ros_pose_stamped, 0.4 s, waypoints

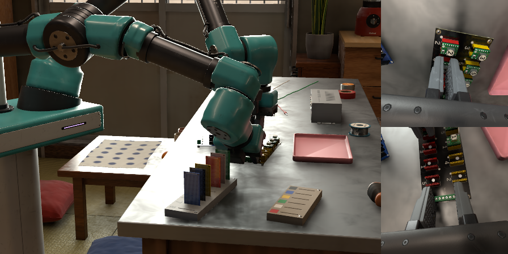R 764 103 26, -26 74 -62, 94 33 0, 29. L 706 213 38, 0 0 -100, 94 33 0, 8. Camera 1530 -983 426, -63 74 -25, 76 65 -1
right_pose: {position: {x: 0.7638, y: 0.1031, z: 0.0264}, orientation: {x: -0.520, y: -0.733, z: -0.253, w: 0.358}}
right_gripper: {position: 0.0295}
left_pose: {position: {x: 0.7065, y: 0.2130, z: 0.0380}, orientation: {x: 0.579, y: 0.815, z: -0.002, w: 0.000}}
left_gripper: {position: 0.0076}

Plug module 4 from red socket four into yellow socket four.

right_pose: {position: {x: 0.7627, y: 0.1036, z: 0.0204}, orientation: {x: -0.521, y: -0.734, z: -0.249, w: 0.357}}
right_gripper: {position: 0.0005}
left_pose: {position: {x: 0.7065, y: 0.2129, z: 0.0350}, orientation: {x: 0.579, y: 0.815, z: -0.002, w: -0.001}}
left_gripper: {position: 0.0286}
